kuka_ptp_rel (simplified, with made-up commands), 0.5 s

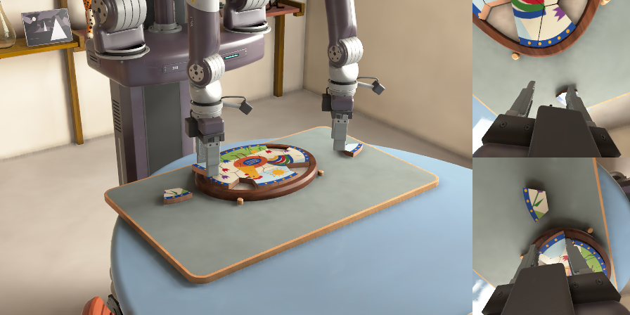R joints -9 42 12 125 -14 1 128, 357 -145 77, 0 0 -100, -97 26 -1, 55. L joints 2 40 23 103 1 14 -134, 422 199 72, 0 0 -100, -76 65 0, 62. Torso joints 684. Base. Camera 1406 -834 688, -73 53 -43, 59 81 0

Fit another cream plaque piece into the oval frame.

R: PTP_REL {A1 0.06, A2 1.84, A3 -3.25, A4 1.80, A5 0.11, A6 -0.32, A7 -0.31}
R: GRIP(46.2)
L: PTP_REL {A1 1.50, A2 0.13, A3 0.11, A4 -0.02, A5 0.17, A6 -0.17, A7 -0.25}
